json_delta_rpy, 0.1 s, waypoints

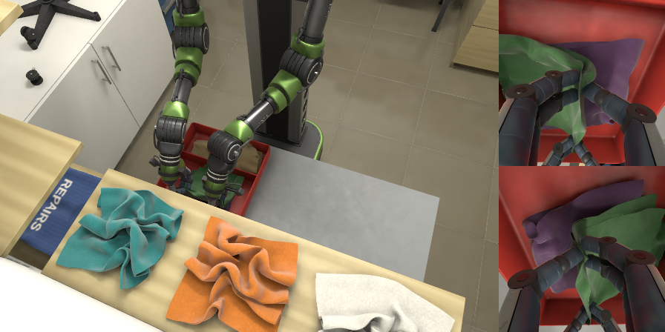R 598 -76 87, 3 10 -99, -100 1 -3, 0, tips 0 -7 143, 12 7 145, -12 8 145. L 599 48 88, 3 -10 -99, 100 0 3, 0, tips 0 7 143, 12 -9 145, -12 -9 145. Base. Camera 973 399 1183, -42 -24 -88, -38 92 -8

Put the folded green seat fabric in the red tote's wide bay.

{"right": {"position": {"x": 15.2, "y": -0.2, "z": -7.8}, "rotation": {"roll": 0.1, "pitch": 0.6, "yaw": 0.1}, "thumb": {"thumb_x": 0.0, "thumb_y": 4.9, "thumb_z": -2.0}, "index": {"index_x": 0.0, "index_y": -3.2, "index_z": -1.3}, "middle": {"middle_x": 0.0, "middle_y": -4.8, "middle_z": -1.9}}, "left": {"position": {"x": 14.8, "y": 0.5, "z": -8.8}, "rotation": {"roll": 0.1, "pitch": -0.5, "yaw": 0.0}, "thumb": {"thumb_x": 0.0, "thumb_y": -4.3, "thumb_z": -1.8}, "index": {"index_x": 0.0, "index_y": 4.8, "index_z": -1.9}, "middle": {"middle_x": 0.0, "middle_y": 4.4, "middle_z": -1.8}}, "base": {"forward": 0.0, "left": -0.5, "turn_left": 0.0}}
